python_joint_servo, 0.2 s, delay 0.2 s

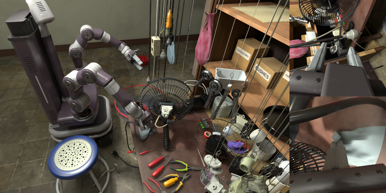R joints 33 2 45 90 50 24 -173, 479 -379 45, 54 2 -84, -83 -12 -54, 2. L joints 6 -6 33 100 -91 -59 -47, 490 38 240, 48 -82 -32, 6 39 -92, 50. Torso joints 82. Camera 280 -1108 915, 16 75 -64, 98 -20 0
right.servo_j([0.575, 0.027, 0.794, 1.562, 0.876, 0.410, -3.026])
right.gripper.move(0.002)
left.servo_j([0.098, -0.100, 0.574, 1.744, -1.590, -1.038, -0.825])
left.gripper.move(0.050)
torso.move(0.082)

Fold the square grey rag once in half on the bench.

right.servo_j([0.576, 0.026, 0.796, 1.562, 0.879, 0.410, -3.029])
right.gripper.move(0.000)
